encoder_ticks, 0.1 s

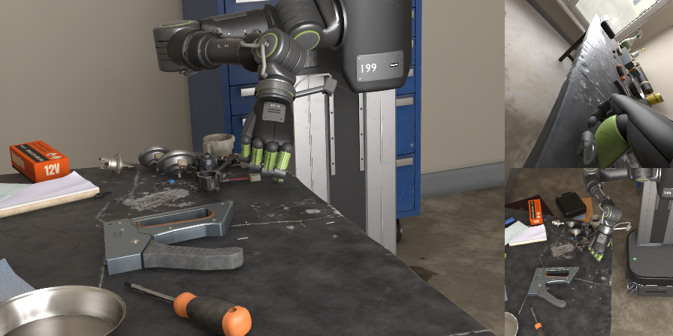R joints 141 95 40 119 -126 -74 46, 463 -356 16, -7 -16 -99, 93 -36 -1, 4, tips 20 35 97, 22 61 96, 7 50 64, -12 47 58, -25 45 53. Torso joints 574. Camera 1653 -757 429, -91 28 -30, 31 95 -5
3656,3133,2504,3397,616,1203,2575,4,20,35,97,22,61,96,7,50,64,-12,47,58,-25,45,53,574

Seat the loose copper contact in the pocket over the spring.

3641,3028,2482,3385,608,1134,2723,0,20,39,95,23,59,95,7,50,64,-12,47,58,-25,45,53,574
